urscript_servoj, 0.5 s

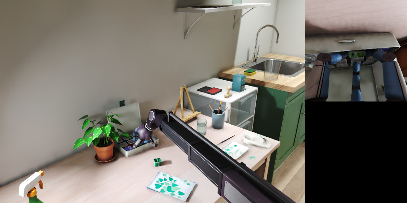R joints 19 170 218 19 -59 -79, 976 -242 41, 58 9 -81, 44 80 41, 35, tips 0 -26 147, 25 15 147, -19 11 145. Torso joints 511. Camera -3 564 803, 67 -64 -38, -70 -72 -2
servoj([0.3262, 0.170, 0.218, 0.3263, -1.0276, -1.3859])
rq_move(192)
set_thumb([0.000, -0.026, 0.147])
set_index([0.025, 0.015, 0.147])
set_middle([-0.019, 0.011, 0.145])
set_torso([0.511])

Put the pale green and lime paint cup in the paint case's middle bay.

servoj([0.3285, 0.171, 0.218, 0.3266, -1.0288, -1.3878])
rq_move(186)
set_thumb([0.000, -0.028, 0.147])
set_index([0.027, 0.015, 0.147])
set_middle([-0.021, 0.012, 0.145])
